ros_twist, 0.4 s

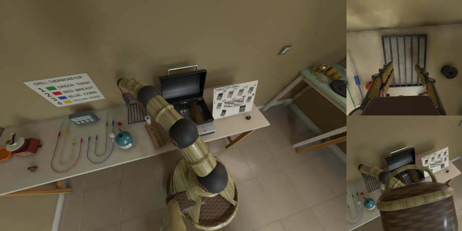R 758 316 84, -1 0 -100, -9 -100 1, 67. Base. Camera 49 175 948, 50 -17 -85, -31 -95 1

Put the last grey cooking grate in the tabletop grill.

twist: {linear: {x: 0.000, y: 0.000, z: -0.041}, angular: {x: 0.00, y: 0.00, z: 0.00}}
gripper: {position: 0.067}
cmd_vel: {linear: {x: 0.000, y: 0.000}, angular: {z: 0.000}}
